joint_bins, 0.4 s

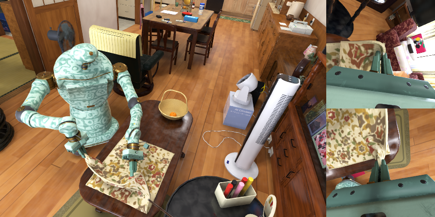R joints 115 25 -76 75 113 -102 40, 741 -112 708, 19 19 -96, 65 -76 -3, 3. L joints 99 7 -52 41 49 -37 -115, 946 95 701, 85 -29 -45, 6 -78 62, 5. Torso joints 13. Camera 1501 -81 1598, -69 38 -62, 42 90 9

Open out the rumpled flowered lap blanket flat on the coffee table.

101 116 124 106 101 148 107 0 110 129 119 126 117 130 127 0 128
